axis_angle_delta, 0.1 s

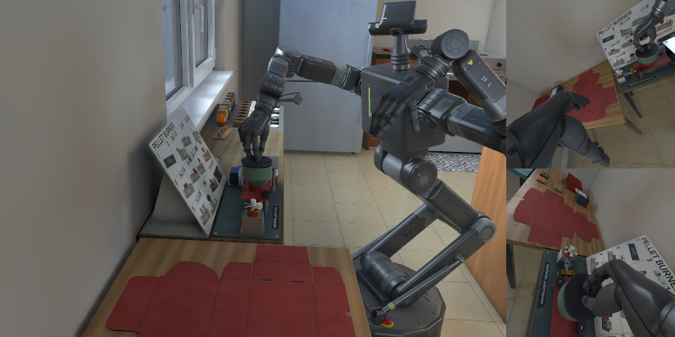R 578 111 173, -1 2 -100, 77 64 1, 9, tips 15 34 124, 24 58 126, 6 59 125, -10 43 56, -22 42 51. L 328 429 333, 0 0 -100, -100 0 0, 96, tips 15 12 123, 21 -106 124, 4 -106 125, -13 -107 122, -28 -104 102. Base. Camera 962 1341 630, -27 -89 -36, -96 28 2

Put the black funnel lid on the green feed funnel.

right position: 0.0 0.0 -0.5; gripper: 0.0; thumb: 0.3 1.6 -0.5; index: -0.2 -1.1 -0.4; middle: 0.0 -0.6 -0.2; ring: 0.0 0.0 0.0; little: 0.0 0.0 0.0
left position: 0.0 0.0 0.0
base: 0.0 0.0 0.0
